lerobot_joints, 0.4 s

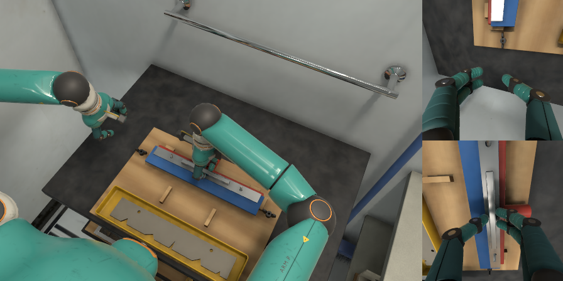R joints 96 32 -63 93 82 -97 78, 469 10 61, -1 2 -100, 100 2 -1, 12, tips 0 -16 146, 12 13 147, -12 14 146. L joints 86 90 -55 132 -96 84 -113, 436 276 137, 30 4 -95, -95 -2 -30, 33, tips 0 25 145, 12 -25 147, -12 -24 146. Torso joints 432. Base. Camera 81 -226 916, 47 26 -84, 48 -87 0
{"right_j1.pos": 95.9, "right_j2.pos": 32.1, "right_j3.pos": -62.6, "right_j4.pos": 92.7, "right_j5.pos": 81.7, "right_j6.pos": -97.2, "right_j7.pos": 77.6, "right_grip.pos": 10, "right_thumb_x.pos": 0.0, "right_thumb_y.pos": -15.6, "right_thumb_z.pos": 145.8, "right_index_x.pos": 11.5, "right_index_y.pos": 13.5, "right_index_z.pos": 146.9, "right_middle_x.pos": -11.5, "right_middle_y.pos": 13.6, "right_middle_z.pos": 146.2, "left_j1.pos": 86.0, "left_j2.pos": 90.1, "left_j3.pos": -54.7, "left_j4.pos": 132.3, "left_j5.pos": -95.7, "left_j6.pos": 84.3, "left_j7.pos": -113.3, "left_grip.pos": 26, "left_thumb_x.pos": 0.0, "left_thumb_y.pos": 25.5, "left_thumb_z.pos": 145.3, "left_index_x.pos": 11.5, "left_index_y.pos": -24.8, "left_index_z.pos": 146.8, "left_middle_x.pos": -11.5, "left_middle_y.pos": -24.3, "left_middle_z.pos": 146.3, "t1.pos": 431.9, "forward.pos": 0.0, "left.pos": 0.0, "turn_left.pos": 0.0}

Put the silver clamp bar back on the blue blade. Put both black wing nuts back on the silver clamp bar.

{"right_j1.pos": 96.2, "right_j2.pos": 39.7, "right_j3.pos": -60.6, "right_j4.pos": 102.9, "right_j5.pos": 81.5, "right_j6.pos": -96.7, "right_j7.pos": 80.4, "right_grip.pos": 26, "right_thumb_x.pos": 0.0, "right_thumb_y.pos": -25.2, "right_thumb_z.pos": 145.8, "right_index_x.pos": 11.5, "right_index_y.pos": 24.9, "right_index_z.pos": 146.9, "right_middle_x.pos": -11.5, "right_middle_y.pos": 24.1, "right_middle_z.pos": 146.2, "left_j1.pos": 86.0, "left_j2.pos": 85.3, "left_j3.pos": -56.2, "left_j4.pos": 129.2, "left_j5.pos": -95.0, "left_j6.pos": 86.1, "left_j7.pos": -113.4, "left_grip.pos": 26, "left_thumb_x.pos": 0.0, "left_thumb_y.pos": 25.5, "left_thumb_z.pos": 145.1, "left_index_x.pos": 11.5, "left_index_y.pos": -24.4, "left_index_z.pos": 146.1, "left_middle_x.pos": -11.5, "left_middle_y.pos": -24.7, "left_middle_z.pos": 146.3, "t1.pos": 432.2, "forward.pos": 0.0, "left.pos": 0.0, "turn_left.pos": 0.0}
